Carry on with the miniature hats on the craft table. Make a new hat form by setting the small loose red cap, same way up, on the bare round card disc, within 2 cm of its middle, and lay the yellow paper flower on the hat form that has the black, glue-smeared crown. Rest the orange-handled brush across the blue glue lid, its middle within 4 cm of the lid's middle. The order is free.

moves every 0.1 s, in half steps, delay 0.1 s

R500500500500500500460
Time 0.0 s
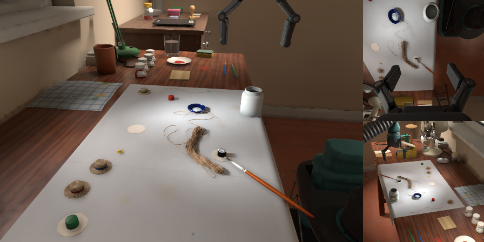C529 R532528376500600500599500487096e616517385

R501506494500496500460
R500514486500490500460
R500526474500480500500
R500540462500472500460
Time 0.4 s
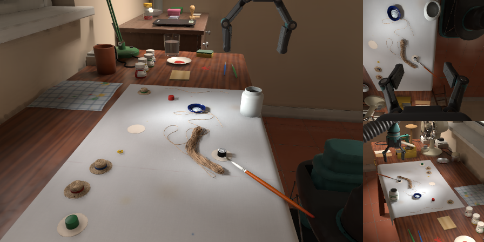C529 R532531373500600500600500495066e617517385

R501546457500468500460
R502548454500466500478
R502548454498466501500
R501548452498466501500
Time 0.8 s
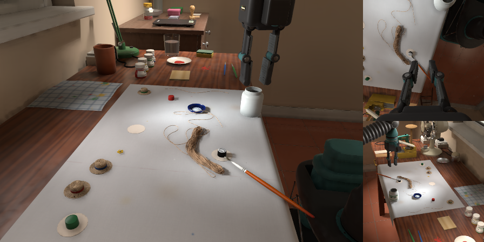C529 R532541363500600500598500520024e621516384

R501548452500466500500
R501548452500466500500
R500548455498466501500
R500548455498466501500
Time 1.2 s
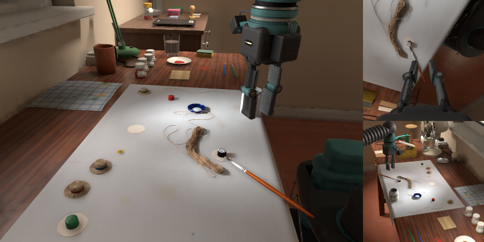C529 R532552353500600500590500544024e622516382

R501546452500468500500
R501544452500474500500
R501536460500484500500
R501524471
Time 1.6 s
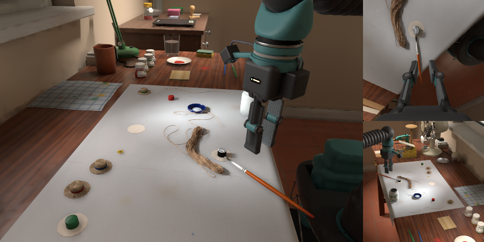C529 R532561343500600501580499560024e620516380

R499512484498498501500
R500504493
hold
hold
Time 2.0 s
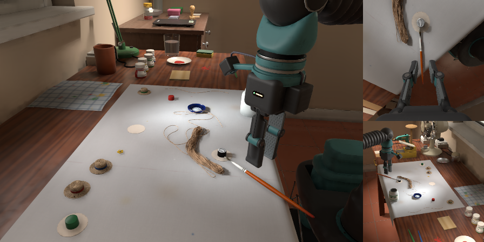C529 R532563341500600500579500561024e620516380

R500502500499500498490
R500512496
R499524491
R500536488
R501540490
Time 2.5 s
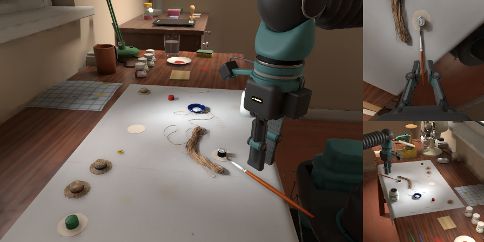C529 R532566340500600500579500561014e620517379

R501532494
R501518497
R500508500
hold
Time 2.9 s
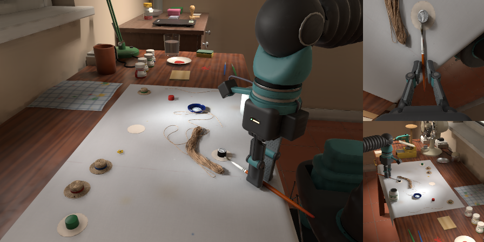C529 R532572339500600500579500561014e620517379

hold
hold
R500502500500502500493
hold
hold
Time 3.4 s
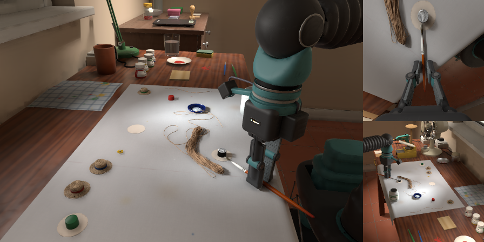C529 R532572339500600500580500560014e620517379

hold
hold
hold
R500500500500500500497
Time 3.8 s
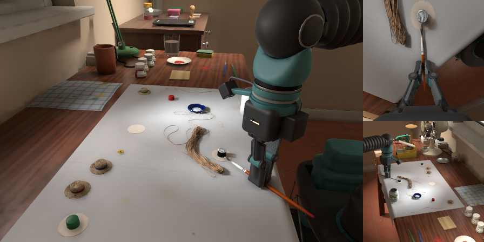C529 R532572339500600500580500560005e620517379

hold
hold
hold
hold
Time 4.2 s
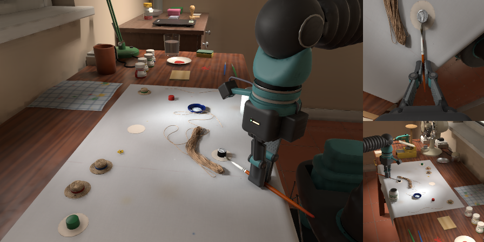C529 R532572339500600500580500560004e620517379

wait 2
R500490500
R499476503
R496456512500502500500
R491446527500506500500
R480452555500512500500
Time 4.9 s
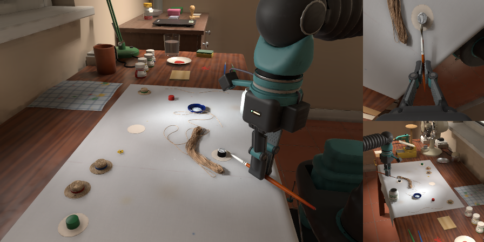C529 R532566341500600500581500559004e620517380

R472468581500514500500
R467486595500514500500
R466496597503514501500
R466500597503516501500
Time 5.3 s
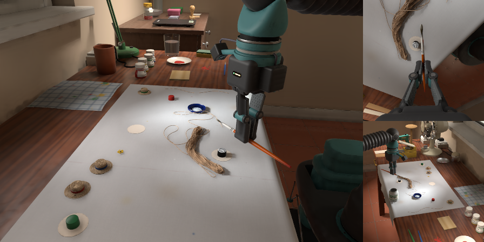C529 R526560358500600499586500551004e618517383

R466500597500516500500
R467500598500514500500
R465500599503514501500
R465502599503514501500
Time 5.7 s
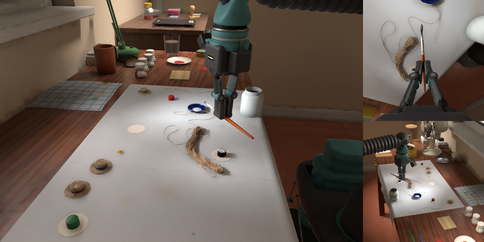C529 R519560379500600499591500541004e613518387

R466504597502514499500
R469506587502514499500
R474508575501512502500
R481510554
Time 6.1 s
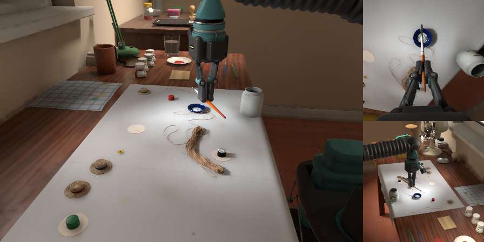C529 R512561398501600499595500531004e606520391

R489510532503502501500
R494508513
hold
hold
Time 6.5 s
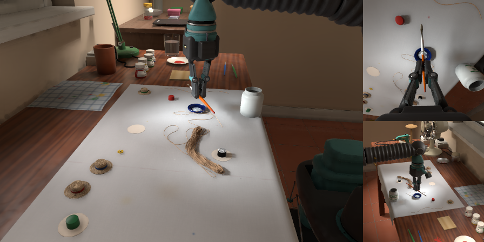C529 R510562404500600500596500530004e604520393

hold
R498508504
R496518509
R498528508
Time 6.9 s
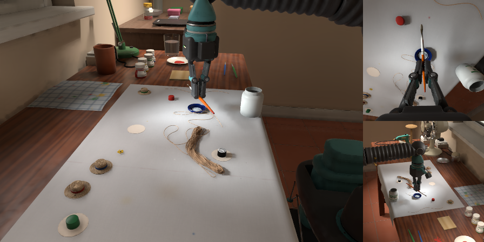C529 R510564405500600500596500530004e604521393

R498530504
R498524501
R498516501
hold
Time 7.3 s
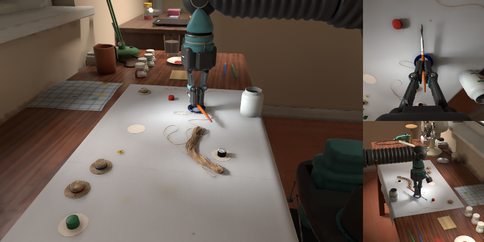C529 R509569406500600500596500530004e604520393

hold
R502500499
hold
R500500500498500501510
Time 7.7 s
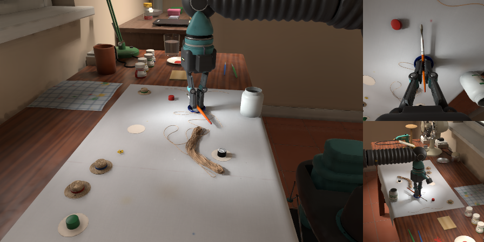C529 R509570406500600500596500530004e605520393

hold
R500500500500500500500
hold
hold
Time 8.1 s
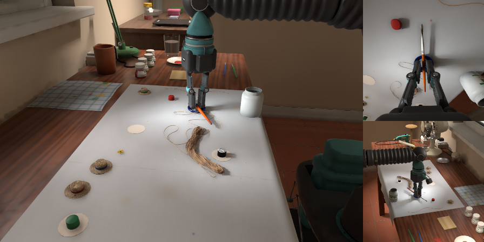C529 R509570406500600500596500530016e605520393

hold
R500494500
R500480500e500482500
R501466502e500464500
R501460502e500456500
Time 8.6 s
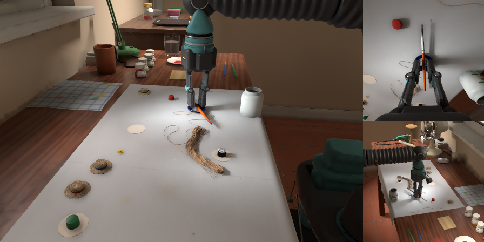C529 R509567406500600500596500530016e605517393

R500466500e500462500
R500478500e500476500
hold
R500500500
